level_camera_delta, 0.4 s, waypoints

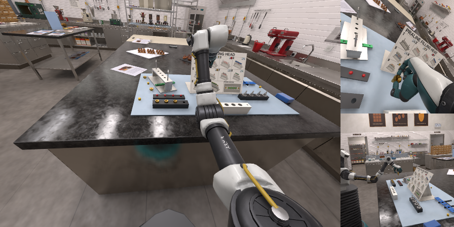R 192 237 644, 1 100 6, 20 -6 98, 11, tips 17 27 106, 18 62 108, 6 45 62, -10 43 56, -22 41 51. Base. Head -35 34. Camera 441, 5 65 76, 100 -8 0

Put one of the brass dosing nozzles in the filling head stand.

R519488515502531498489t500502499i501495498m500500500r500500500l501499500 B500500500 E499500
